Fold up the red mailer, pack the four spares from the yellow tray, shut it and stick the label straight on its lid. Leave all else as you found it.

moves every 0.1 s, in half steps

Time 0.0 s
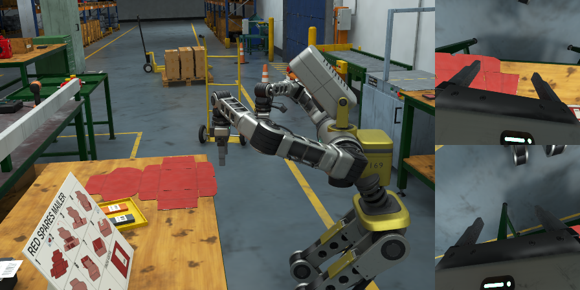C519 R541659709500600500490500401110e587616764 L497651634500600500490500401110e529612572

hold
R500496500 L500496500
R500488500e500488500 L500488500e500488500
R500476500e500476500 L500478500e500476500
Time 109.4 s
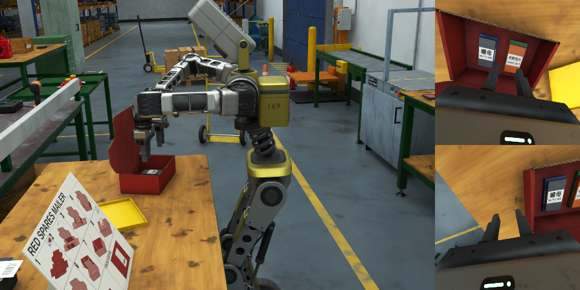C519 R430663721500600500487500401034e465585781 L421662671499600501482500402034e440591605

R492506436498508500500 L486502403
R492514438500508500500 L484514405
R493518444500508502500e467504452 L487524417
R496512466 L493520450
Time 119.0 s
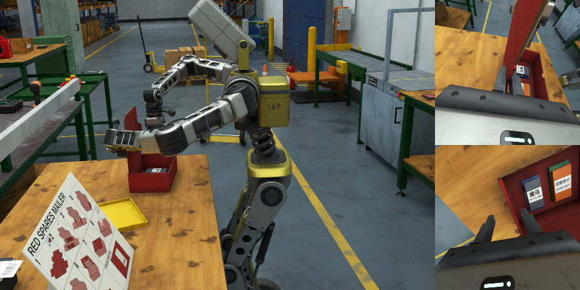C519 R429661716509599488475490404056e463586778 L408650668506547588600500493008e458611573

R483458555468548474500
R474466560468548472500
R468470562468550470500
R458474561468550472500
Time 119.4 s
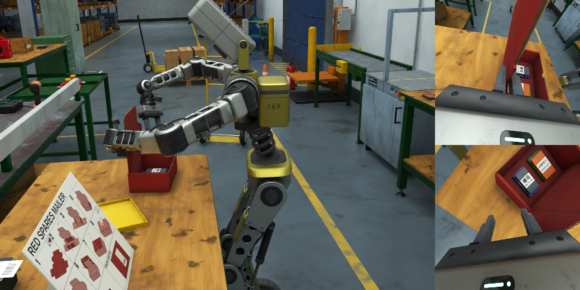C519 R423653729519589459439478424056e472590788 L408650668506547588600500493008e458611573

R451478553468550472500
R443482544468550472500
R436488534470548474500
R433492516470546476500
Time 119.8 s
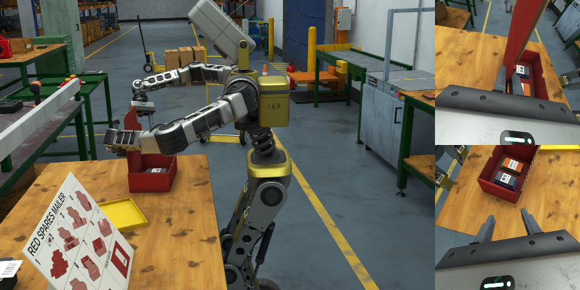C519 R410649738516573433412480457056e472595788 L408650668506547588600500493008e458611573

R436494500472544476500e468524472 L500498500
R445500481474542476500e478520475
R458502465477540479500
R473504458479536481500
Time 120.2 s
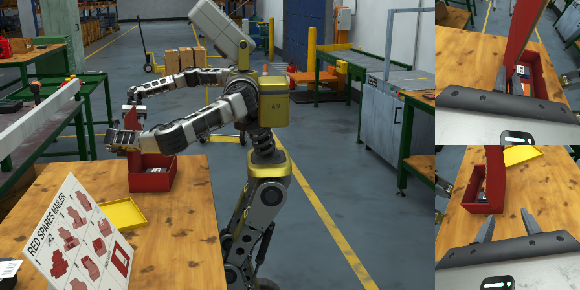C519 R399649733504557418401491489056e467601783 L408649668506548588600500493008e458611573

R487504457481530485500
R498504464483526487500
R506502472487520489500
R521500479494512494500
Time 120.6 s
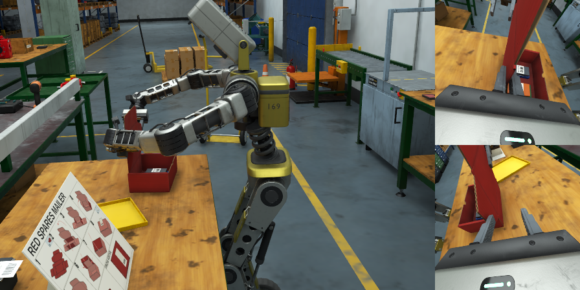C519 R399650726494547412400500507056e470604786 L408649668506548588600500493008e458611573

R535500482
R537502488
R533502486
R531502482500498500500
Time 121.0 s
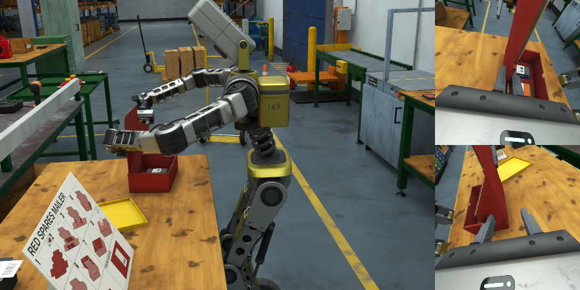C519 R406650723493547412400500508056e476603791 L408650668507547588600500492008e458611573

R529500478
R522500475
R516500473
R512500471
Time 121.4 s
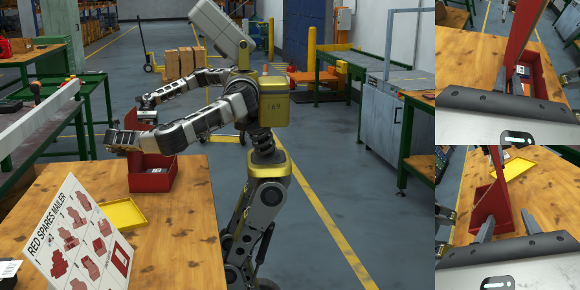C519 R411650718494547412400500507056e478603792 L408649668507548588600500492008e458611573

R508500469
R504500470e492494495
R500500470
R496500462
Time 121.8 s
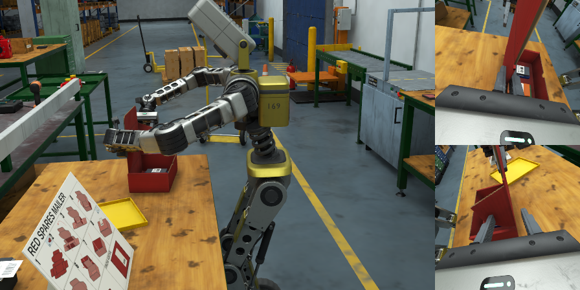C519 R412650711494547412400500507056e477602791 L408649668506548588600500493008e458611573

R491500454500500500484
R489500449
R491500450500502500468
R494500462
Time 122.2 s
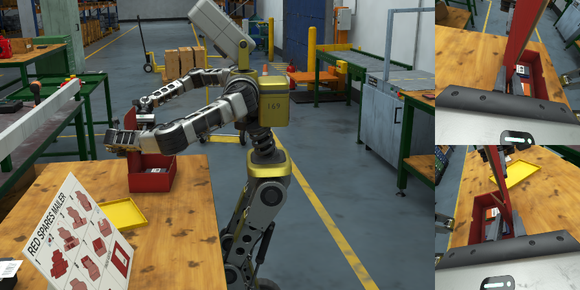C519 R410650701494547412400500507020e472603787 L407649668506548588600500493008e458611573

R495500476500500500490
R495500490500500500480
R498500498 L500498504502498500536
L500498504
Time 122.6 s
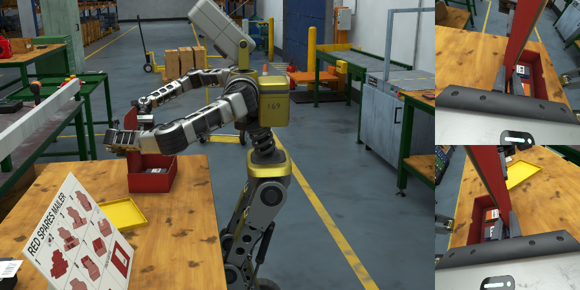C519 R409650699495547412400501506009e470603786 L408649668506547588600500493026e458611573

hold
hold
L502502494500500500510
L506500466
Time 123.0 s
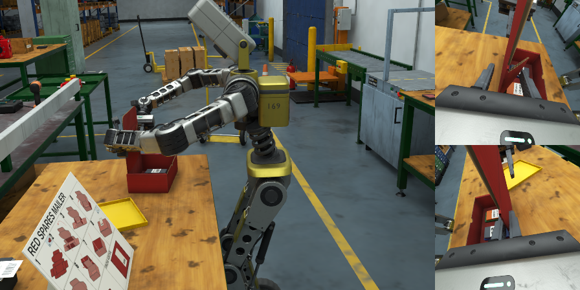C519 R409650699494547412400501507008e470603786 L408649667506547588600501493055e458611573

L510494431
L504480406
L494464402498500500500
L477448413482500501500
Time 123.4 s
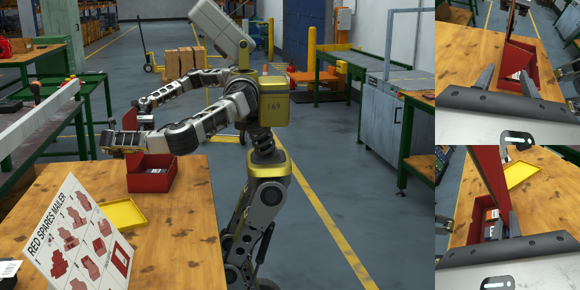C519 R409650699494547412400500507008e470603786 L408644647505549587600501494055e466609564

L460434436464500502500
L447424481454500503500e452426533
L439420526450500501500
L446428569448500503500
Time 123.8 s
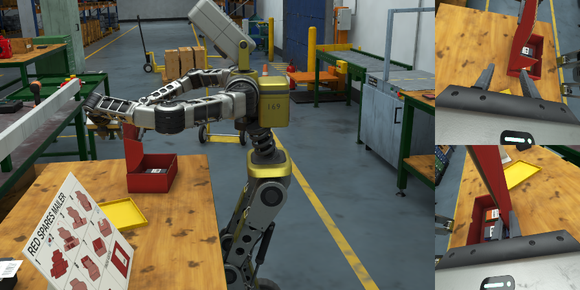C519 R409650699494547412400500507008e470603786 L396627646504575566600500493055e458594570

L462442599448500503500
L479460612450500503500
L491472615450500505500e453432641
L503484612454500505500e469438646
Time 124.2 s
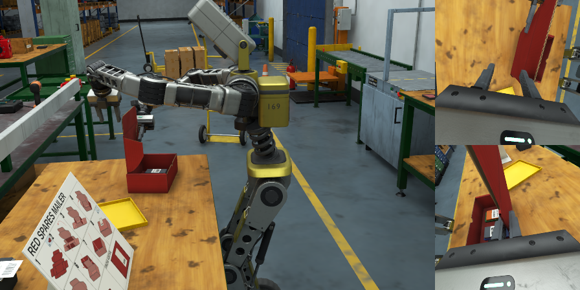C519 R409650699494547412400500507008e470603786 L392619670503594534600500493055e444579598

L509488606458500505500
L512494593462500504500
L515498581466500504500
L512502565472500504500
